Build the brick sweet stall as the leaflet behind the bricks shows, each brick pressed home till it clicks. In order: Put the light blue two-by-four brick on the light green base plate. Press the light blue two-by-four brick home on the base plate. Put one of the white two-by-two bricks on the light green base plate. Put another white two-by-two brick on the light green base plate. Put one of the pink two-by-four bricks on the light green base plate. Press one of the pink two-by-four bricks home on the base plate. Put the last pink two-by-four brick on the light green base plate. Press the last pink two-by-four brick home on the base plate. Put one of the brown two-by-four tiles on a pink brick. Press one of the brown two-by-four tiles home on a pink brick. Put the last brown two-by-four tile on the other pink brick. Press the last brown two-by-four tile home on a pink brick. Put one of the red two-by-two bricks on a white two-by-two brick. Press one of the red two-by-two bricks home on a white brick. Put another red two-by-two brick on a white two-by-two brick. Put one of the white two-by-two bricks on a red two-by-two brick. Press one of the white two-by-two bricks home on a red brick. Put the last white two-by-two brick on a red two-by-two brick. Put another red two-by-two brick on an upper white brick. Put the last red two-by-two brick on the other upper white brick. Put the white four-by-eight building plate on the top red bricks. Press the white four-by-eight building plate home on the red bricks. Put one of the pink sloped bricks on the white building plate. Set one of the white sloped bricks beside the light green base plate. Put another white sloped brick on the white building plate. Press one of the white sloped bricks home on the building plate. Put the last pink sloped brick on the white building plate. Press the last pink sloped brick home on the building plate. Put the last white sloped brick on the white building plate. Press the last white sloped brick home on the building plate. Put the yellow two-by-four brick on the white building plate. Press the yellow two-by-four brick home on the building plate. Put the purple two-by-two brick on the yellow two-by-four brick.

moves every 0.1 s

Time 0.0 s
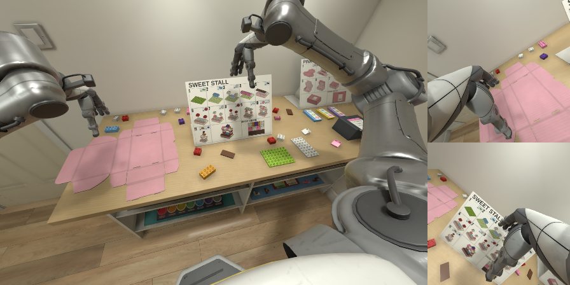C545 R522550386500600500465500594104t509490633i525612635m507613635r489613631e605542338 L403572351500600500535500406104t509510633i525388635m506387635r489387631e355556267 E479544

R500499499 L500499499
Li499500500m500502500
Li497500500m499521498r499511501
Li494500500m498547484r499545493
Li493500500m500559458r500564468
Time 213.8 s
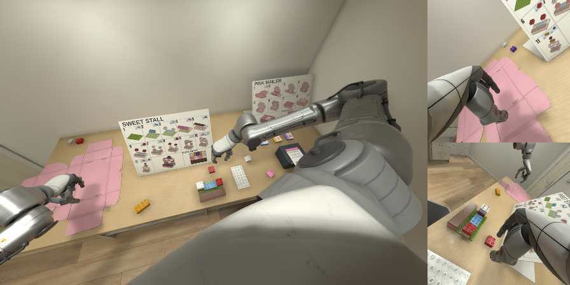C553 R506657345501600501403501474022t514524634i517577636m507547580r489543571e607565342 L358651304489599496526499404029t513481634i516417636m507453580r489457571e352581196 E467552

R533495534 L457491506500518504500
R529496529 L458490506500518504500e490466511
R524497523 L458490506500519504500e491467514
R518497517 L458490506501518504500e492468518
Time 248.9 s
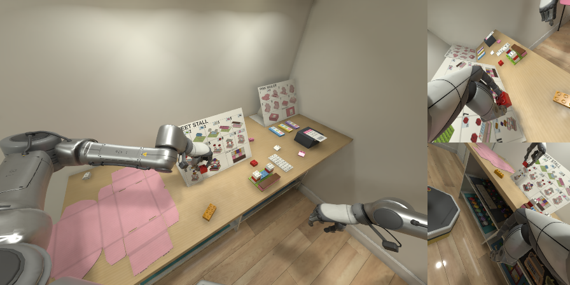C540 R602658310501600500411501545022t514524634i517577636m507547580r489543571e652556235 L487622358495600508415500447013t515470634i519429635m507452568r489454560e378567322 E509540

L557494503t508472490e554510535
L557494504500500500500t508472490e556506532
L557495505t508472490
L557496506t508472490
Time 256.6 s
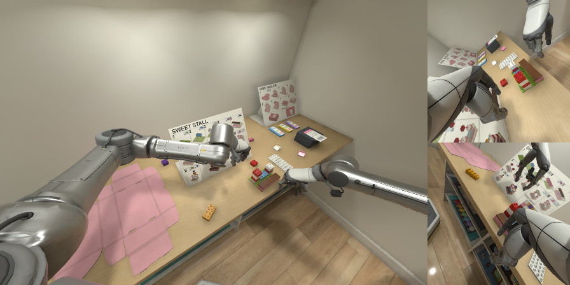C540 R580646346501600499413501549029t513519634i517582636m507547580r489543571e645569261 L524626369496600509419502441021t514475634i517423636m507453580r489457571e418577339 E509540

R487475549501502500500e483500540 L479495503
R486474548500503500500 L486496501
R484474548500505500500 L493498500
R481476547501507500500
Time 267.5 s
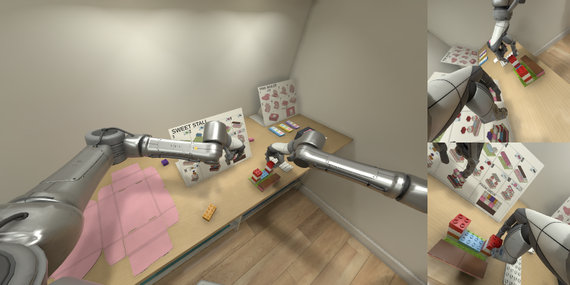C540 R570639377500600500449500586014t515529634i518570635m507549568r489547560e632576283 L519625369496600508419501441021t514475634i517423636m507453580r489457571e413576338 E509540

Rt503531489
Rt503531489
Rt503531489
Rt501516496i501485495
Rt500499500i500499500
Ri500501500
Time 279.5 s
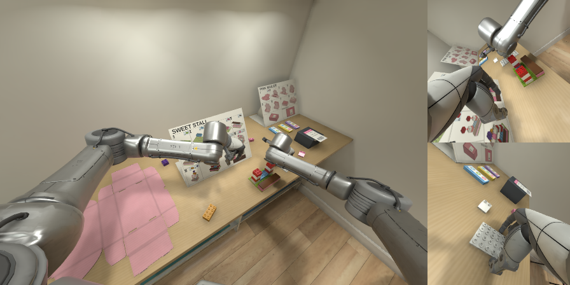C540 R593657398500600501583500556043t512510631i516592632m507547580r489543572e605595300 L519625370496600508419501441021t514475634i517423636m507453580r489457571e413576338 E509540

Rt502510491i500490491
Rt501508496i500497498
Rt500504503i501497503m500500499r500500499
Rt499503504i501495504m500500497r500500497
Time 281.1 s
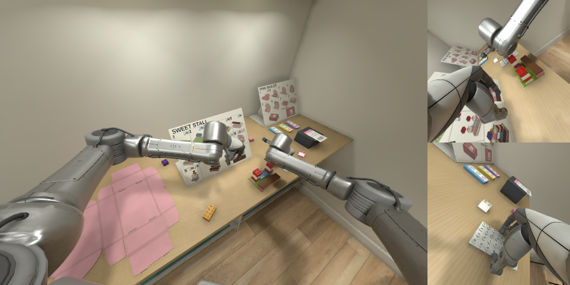C540 R593657398500600500583500556033t514516626i517584627m507547573r489544565e605595300 L519625369496600508419501441021t514475634i517423636m507453580r489457571e413576338 E509540

Rt501515497i501486496
Rt501516497i501485496r500501499
Rt501517497i501484496m500500499r500500499
Rt501518496i502483496m500500499
Rt501519496i502482495r500500499
Rt502520496m500500499
Rt502521496i503480495m500500498r500501499
Rt502522495i503480494r500501499
Rt502522495i503479494r500501499
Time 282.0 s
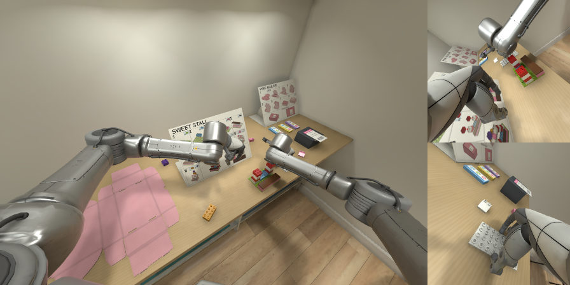C540 R593657398500600500583500556033t514517626i517584627m507548569r489546562e605595300 L519625369496600508419501441021t514475634i517423636m507453580r489457571e413576338 E509540

Rt502523494i502478493r500500499
R500497499t502524494i502477493m500501499r500500499
R500494499t502524494r500500499
R500491499t502524494
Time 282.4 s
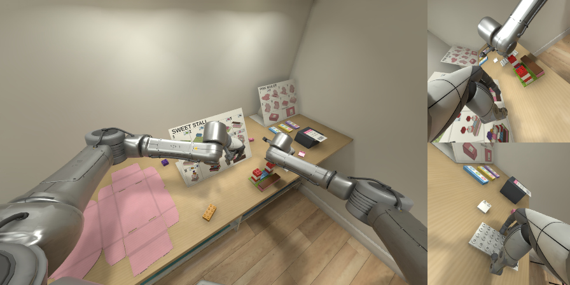C540 R593656398500600500583500556034t514516626i516584627m507549568r489546561e606595300 L519625369496600508419501441021t514475634i517423636m507453580r489457571e413576338 E509540

R499489499t502524494m500500499
R499488499t502524494r500500499
R499488499t502524494
R499491499t502524494
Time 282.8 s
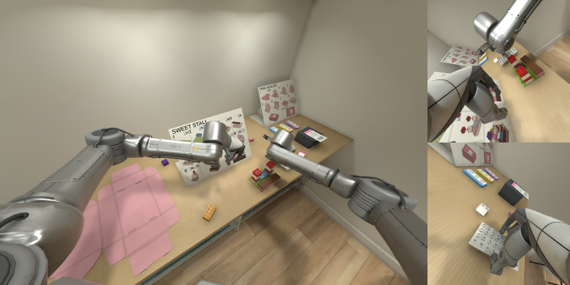C540 R593652397500600500583500556034t514516626i516584627m507549568r489546560e607593300 L519625369496600508419501441021t514475634i517423636m507453580r489457571e413576338 E509540

Rt502524494
Rt502524494
R500499499t502524494
Rt502524494
Rt502524494
R500499499t502524494
Rt502524494
R500499499t502524494
Rt502524494
Rt502524494
Rt502524494
R500494499t502524494
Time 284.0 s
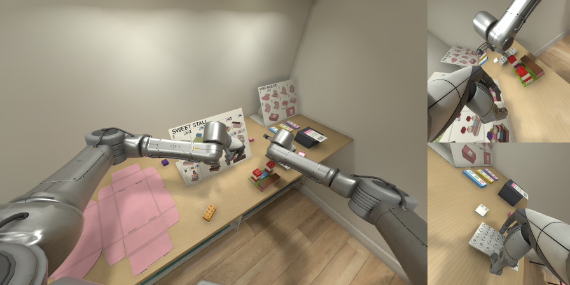C540 R593652398500600500583500556034t514516626i516584627m507549568r489546560e607593300 L519625369496600508419501441021t514475634i517423636m507453580r489457571e413576338 E509540

R500485499t502524494
R497476497500497500500t502524494
R494470494500493500500t502524494
R490470491500488500500t502524494e515486496
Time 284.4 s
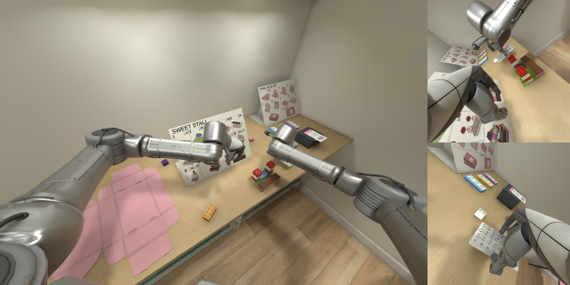C540 R592644397500600501580500560034t514516626i516584627m507549568r489546560e610590299 L519625369496600508419501441021t514475634i517423636m507453580r489457571e413576338 E509540

R487476489500484500500t502524494e517487493
R485484487500481500500t502524494e517491491
R485488487500481500500t502524494
R485490487499480500500t502524494
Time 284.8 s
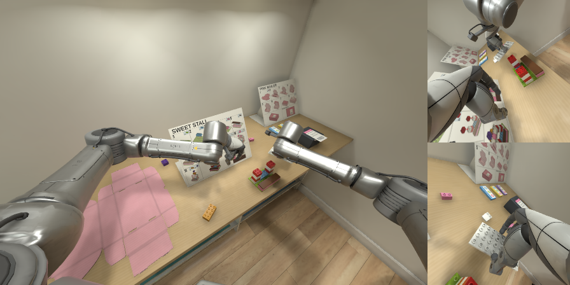C540 R587636392500600501563499578034t514516626i516584627m507549568r489546560e618585295 L519625369496600508419501441021t514475634i517423636m507453580r489457571e413576338 E509540

R484490487499480500500t502524494
R485490487500481501500t502524494
R484490487500481501500t502524494
R485490487500481501500t502524494
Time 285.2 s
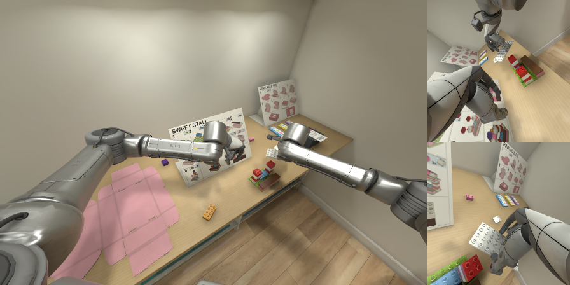C540 R580632387500600501539499592034t514516626i516584627m507549568r489546560e623583290 L519625369496600508419501441021t514475634i517423636m507453580r489457571e413576338 E509540

R485490487500480500500t502524494e510490493
R485490488500480500500t502524494e510488494
R485490488499481500500t502524494
R484491487499481501500t502524494
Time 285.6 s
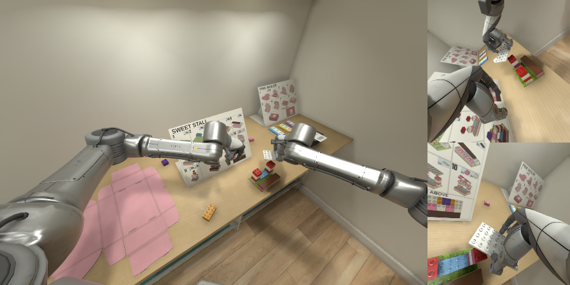C540 R574629383501600500512499599034t514516626i516584627m507549568r489546560e628579287 L519625369496600508419501441021t514475634i517423636m507453580r489457571e413576338 E509540

R484490487500481501500t502524494
R484490487500481501500t502524494
R485490487500481500500t502524494
R485490487500481500500t501524494
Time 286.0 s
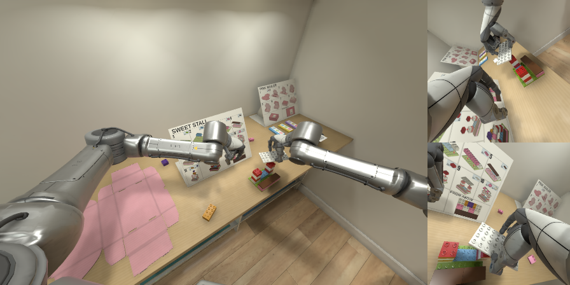C540 R568625378500600501485499599034t514516626i516584627m507549568r489546560e631575285 L519625369496600508419501441021t514475634i517423636m507453580r489457571e413576338 E509540

R485490487499480500500t501524494
R485492488499481500500t501524494
R485495488500482501500t501524494
R487502489500484501500t501524494
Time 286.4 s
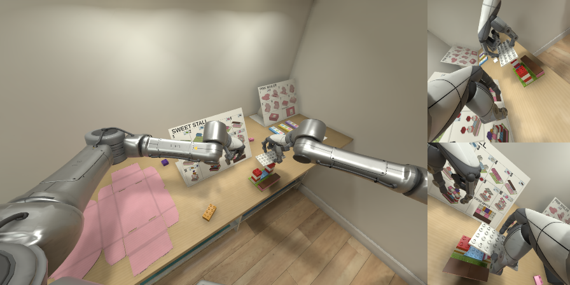C540 R562622373500600500459500591034t514516626i516584627m507549568r489546560e633571284 L519625370496600508419501441021t514475634i517423636m507453580r489457571e413576338 E509540

R489512490500486500500t501524494
R492519493500491500500t501524494e497505502
R496520496499496500500t501524494
R498515499t501524494
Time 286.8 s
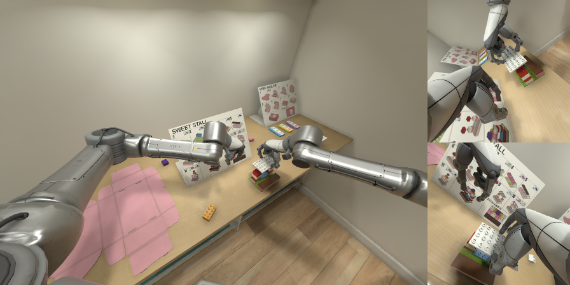C540 R559629370500600500446500584034t514516626i516584627m507549568r489546560e632572284 L519625370496600508419501441021t514475634i517423636m507453580r489457571e413576338 E509540

R499507499500500500500t501524494
Rt501524494
Rt501524494
Rt501524494
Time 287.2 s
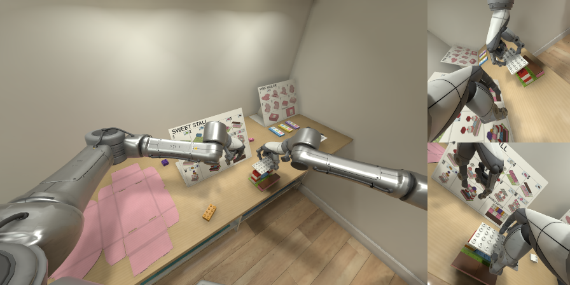C540 R559631370500600500446500584034t514516626i516584627m507549568r489546560e632573284 L519625369496600508419501441021t514475634i517423636m507453580r489457571e413576338 E509540

R499502499499500501500t501524494
R499506500498500503500t501524494
R499509500498501503500t501524494
R499508500t501524494
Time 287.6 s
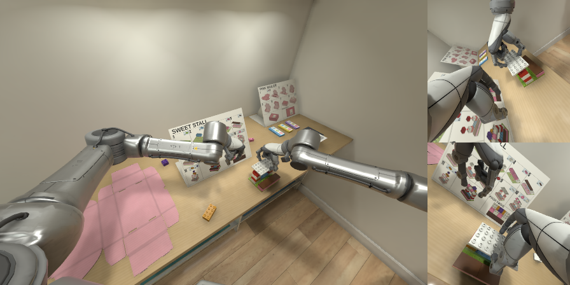C540 R558634370497600498447500585034t514516626i516584627m507549568r489546560e632574284 L519625369496600508419501441021t514475634i517423636m507453580r489457571e413576338 E509540

R499506499t501524494
R499504499t501524494
R499502498t501524494
Rt501524494
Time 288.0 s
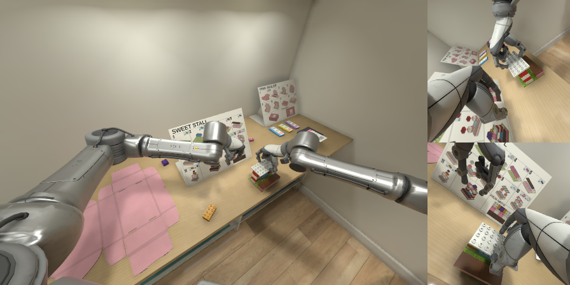C540 R558636370497600498447500585034t514516626i516584627m507549568r489546560e632576284 L519625370496600508419501441021t514475634i517423636m507453580r489457571e413576338 E509540

R500500498t501524494
R501500499t501524494
R501500500t501524494
R500500501t501524494
R498500501t501524494
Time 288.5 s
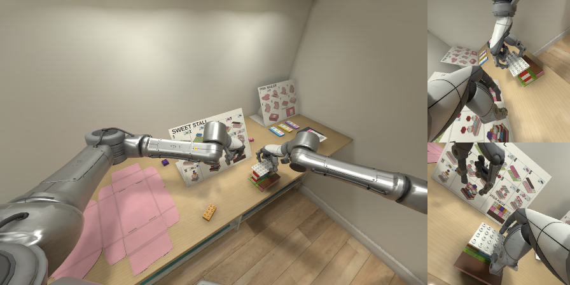C540 R559636370497600498447500585034t514516626i516584627m507549568r489546560e632576284 L519625370496600508419501441021t514475634i517423636m507453580r489457571e413576338 E509540

R497500500t501524494
R497500499t501524494
R497500497t501524494i504477494
R499500496t501524494
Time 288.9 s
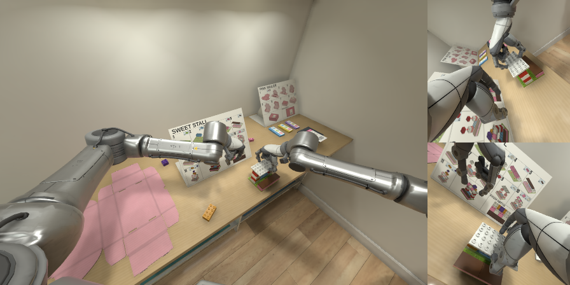C540 R558636370497600498447500585034t514516626i516584627m507549568r489546560e631576284 L519625370496600508419501441021t514475634i517423636m507453580r489457571e413576338 E509540

R502500496t501524494
R502501498499498500500t500524494i503477493
R500501500499495500500t500523494
R499501501500496500500t501523494
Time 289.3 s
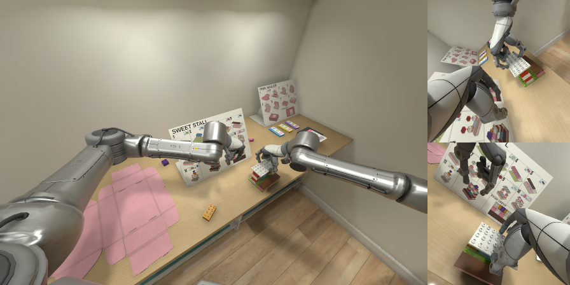C540 R558636370497600497444501583034t514517626i517585627m507549568r489546560e632575284 L519625370496600508419501441021t514475634i517423636m507453580r489457571e413576338 E509540

R499501501500501500500t501524494
R499501499500506500500t501524494
R500501499500508500500t501524494
Rt500524494
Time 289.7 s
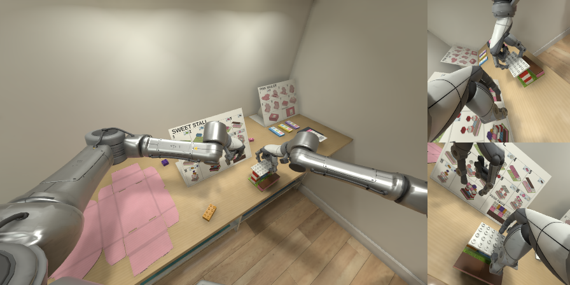C540 R558636370497600498449500586033t514517626i517585627m507549568r489546560e631577284 L519625370496600508419501441021t514475634i517423636m507453580r489457571e413576338 E509540

R500501499500499500500t501524494
R499502499500496500500t501524494
R499503499t501524494
R499504498t501524494
